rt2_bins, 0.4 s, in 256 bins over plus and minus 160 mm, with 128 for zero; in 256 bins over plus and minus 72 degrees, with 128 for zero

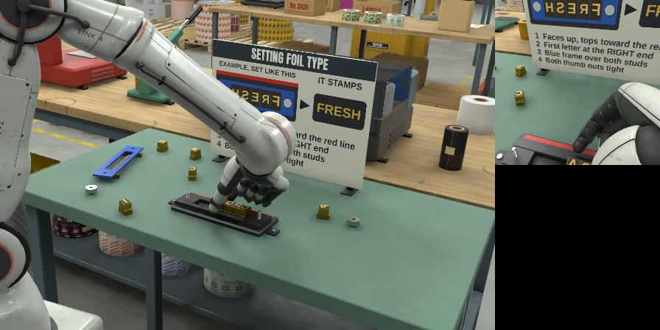R 498 -200 42, 11 54 -83, 98 -18 1, 25, tips 21 34 176, 21 99 177, 9 62 96, -14 58 86, -31 57 77. Base. Camera -505 -596 553, 88 31 -37, 35 -94 4

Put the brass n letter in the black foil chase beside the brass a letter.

0 136 136 158 121 127 127 213 128 132 127 128 126 128 128 128 130 128 128 130 128 128 133 128 128 128
